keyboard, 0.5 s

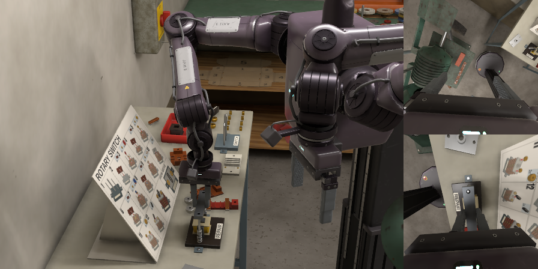R -20 961 1394, 0 100 0, -99 0 13, 24. L 185 622 913, 0 100 0, -27 0 96, 110. Base. Camera 1068, -1 47 88, 100 2 0

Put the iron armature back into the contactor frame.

R> f7 x8
